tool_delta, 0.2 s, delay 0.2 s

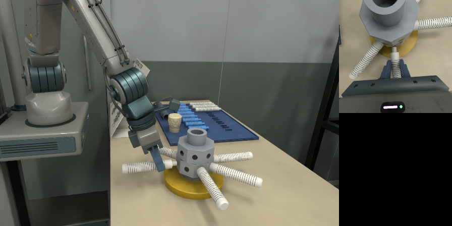R -15 325 525, 33 94 9, 24 1 -97, 23. Base. Camera 391, 1 33 94, 100 -4 0

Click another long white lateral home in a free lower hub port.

R510500504500500500478 B500500500
